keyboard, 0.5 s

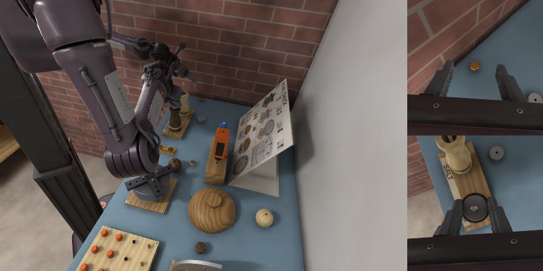R -81 519 759, 24 87 44, 87 0 -48, 34. L -21 522 1003, 66 67 33, 45 0 -89, 59. Base. Camera 680, 5 67 74, 100 -8 0

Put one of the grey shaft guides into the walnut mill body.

R> f2 x5
